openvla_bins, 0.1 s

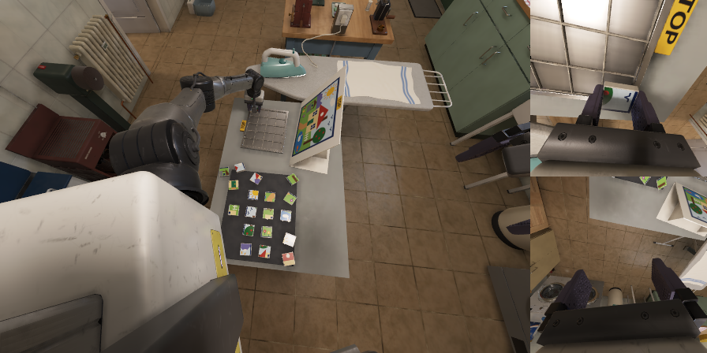R 317 14 236, 0 36 93, -26 -90 35, 94. L -58 -379 971, -3 36 93, -99 -15 3, 45. Base. Head 75 69. Camera 813, 0 -36 -93

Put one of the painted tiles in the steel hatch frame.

128 128 128 128 128 128 255 128 128 128 128 128 128 98 128 128 128 128 128
